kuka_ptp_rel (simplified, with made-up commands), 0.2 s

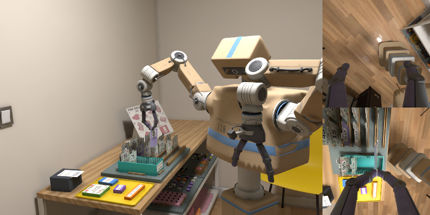R joints 6 133 -10 118 -69 39 -11, 224 -504 261, -10 2 -99, -62 78 8, 0, tips 0 -4 145, 0 6 146. L joints 144 46 -109 129 -84 40 -101, 287 291 295, 0 0 -100, 0 -100 0, 126, tips 0 75 146, 0 -74 147. Torso joints 480. Base. Camera 941 928 659, -47 -86 -18, -87 49 -5

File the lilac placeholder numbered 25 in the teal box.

R: PTP_REL {A1 -3.77, A2 -1.09, A3 3.09, A4 -1.43, A5 1.70, A6 0.43, A7 2.03}
L: PTP_REL {A1 -0.04, A2 -0.04, A3 -0.03, A4 -0.08, A5 0.00, A6 -0.03, A7 -0.06}
